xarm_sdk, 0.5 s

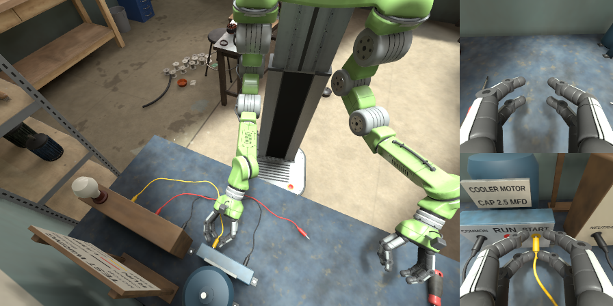R 673 -211 872, 82 -22 -53, -26 -97 0, 21, tips 18 -19 147, 18 19 147, -18 8 142, -18 -10 142. L 658 309 909, 76 -29 -58, -36 -93 0, 35, tips 18 26 147, 18 -26 147, -18 -26 146, -18 26 146. Base. Camera 793 -118 1594, -53 -14 -84, -20 98 -3
right.set_servo_cartesian([672.8, -211.3, 872.2, 179.9, -57.8, -15.1])
right.set_gripper_position(144)
right.move_thumb(18.4, -18.7, 147.0)
right.move_index(18.4, 18.7, 146.7)
right.move_middle(-18.4, 8.2, 142.4)
right.move_ring(-18.4, -10.1, 142.5)
left.set_servo_cartesian([657.6, 309.2, 909.5, 179.8, -54.9, -20.8])
left.set_gripper_position(238)
left.move_thumb(18.3, 25.6, 146.9)
left.move_index(18.4, -25.7, 146.6)
left.move_middle(-18.4, -25.9, 146.4)
left.move_ring(-18.4, 25.9, 146.5)
base.move(0.0, 0.0, 0.0)

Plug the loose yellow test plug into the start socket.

right.set_servo_cartesian([688.3, -215.2, 874.6, 180.2, -58.3, -15.3])
right.set_gripper_position(147)
right.move_thumb(18.4, -18.8, 147.0)
right.move_index(18.4, 18.5, 146.5)
right.move_middle(-18.4, -9.5, 133.1)
right.move_ring(-18.4, 7.6, 133.4)
left.set_servo_cartesian([657.5, 309.3, 909.4, 179.8, -54.8, -20.8])
left.set_gripper_position(239)
left.move_thumb(18.3, 25.7, 146.9)
left.move_index(18.4, -25.9, 146.5)
left.move_middle(-18.4, -26.0, 146.3)
left.move_ring(-18.4, 26.3, 146.7)
base.move(-0.1, 0.0, 0.0)
